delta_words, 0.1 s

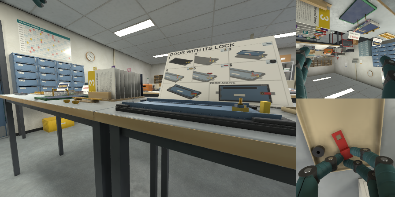R 403 39 219, -7 100 6, -85 -9 52, 4, tips 0 -12 144, 12 15 146, -12 2 144. L -403 -275 338, -9 50 86, -100 -8 -6, 126, tips 0 75 145, 12 -74 147, -12 -74 147. Base. Camera 60, 0 9 100, 100 0 0

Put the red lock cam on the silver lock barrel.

R right 0 close 4t500507497i500490496m500499500 L right 0 B500500500
